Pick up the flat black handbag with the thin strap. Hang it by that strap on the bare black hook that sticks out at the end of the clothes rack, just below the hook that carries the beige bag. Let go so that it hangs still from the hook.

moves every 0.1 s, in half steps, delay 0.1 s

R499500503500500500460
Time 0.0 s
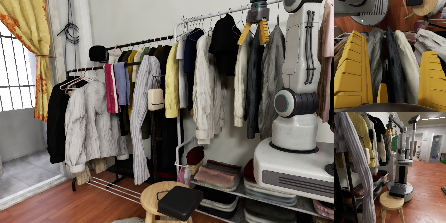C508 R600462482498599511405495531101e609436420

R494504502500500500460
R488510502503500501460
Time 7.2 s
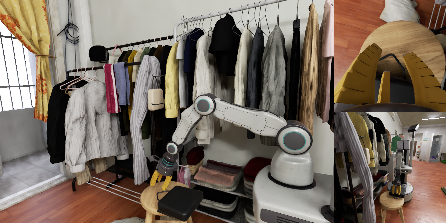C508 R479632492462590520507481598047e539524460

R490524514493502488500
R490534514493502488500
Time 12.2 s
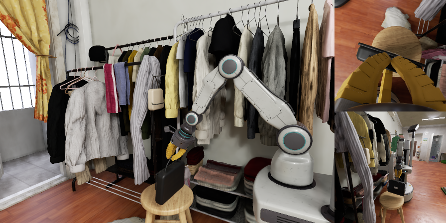C508 R496588483452584526510476597001e563486447

R478440534505504507500
R475442543505504507500
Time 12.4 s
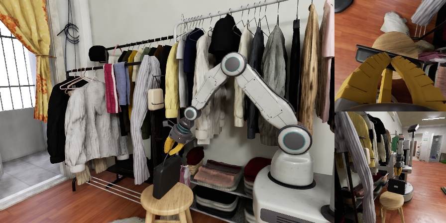C508 R493582486450582527511475596001e565484447

R471442553505506509500
R468452563505508509500
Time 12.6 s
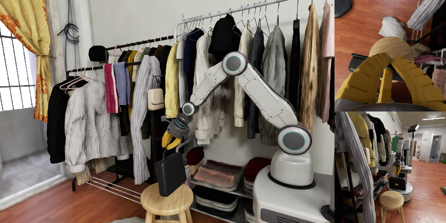C508 R491577490449581529513474596001e565484447

R473462572505510509500
R478470572505510509500
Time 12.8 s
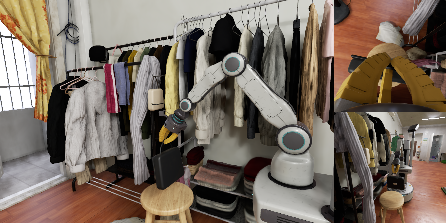C508 R487572499447578533518472594001e565486450

R482478566505510507500
R487486556502508506500
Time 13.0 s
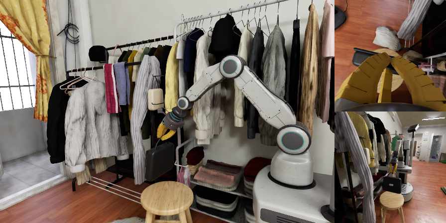C508 R485570505446577536521472593001e564487452

R489490547503506503500
R494488536503504503500
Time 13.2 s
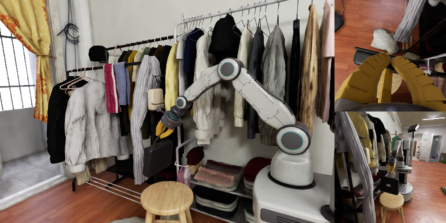C508 R483569511446576538525471593001e563489455

R497492527501504504500
R500492517
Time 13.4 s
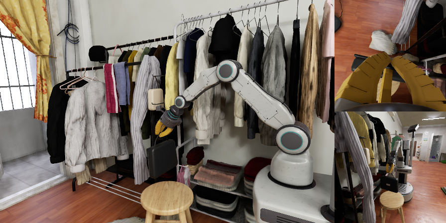C508 R482569514446575539526471592001e562490456

R501494508
hold
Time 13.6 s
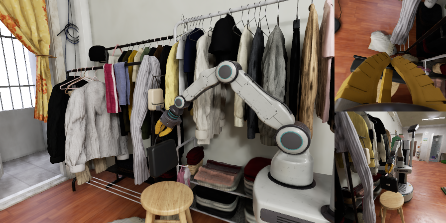C508 R482569516446574539527471592001e562491457

hold
hold
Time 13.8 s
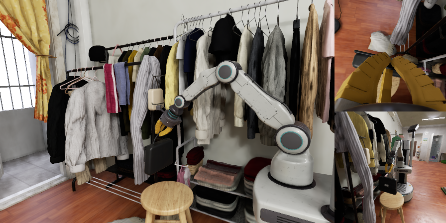C508 R482569516446574540527471592001e562491457

R504496499500500500500
R504494499
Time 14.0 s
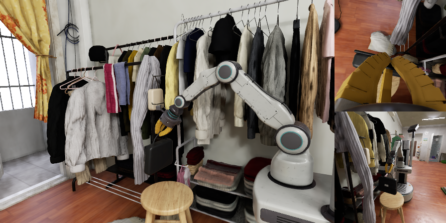C508 R482569516446574540527471592001e562491457

R500490500e500494500
R500480500e500482500
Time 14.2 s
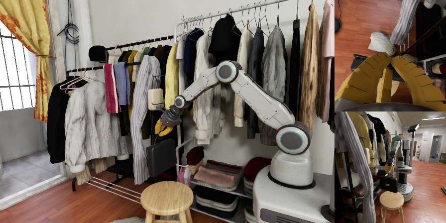C508 R482568516446574540527471592001e562491457

R502464499e501468497
R504452499e503458497
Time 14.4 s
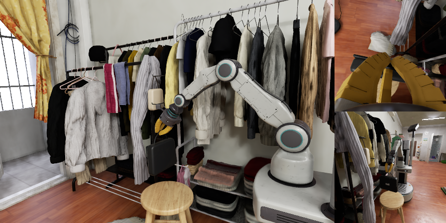C508 R482565516446574540527471592001e562487457

R504444499e505454496
R502446499e505454496
